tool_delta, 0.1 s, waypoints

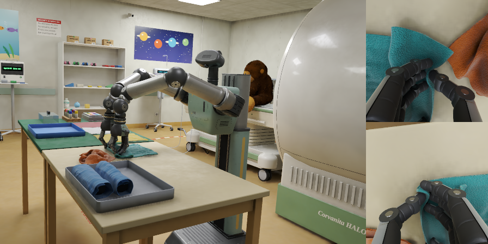R -393 408 1736, -3 100 -3, 84 4 53, 3, tips 0 -11 145, 23 -2 145, 0 10 148, -23 1 145. L -310 409 1609, -2 100 -2, -85 -3 -53, 3, tips 0 12 146, 23 0 145, 0 -9 148, -23 -2 146. Base. Camera 1233, 1 15 99, 100 -5 0

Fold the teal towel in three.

R501505487500500500497t500514494i500496498m500490496r500497499 L501494487500500500497t500485494i500502499m500510496r500506498 B499500500
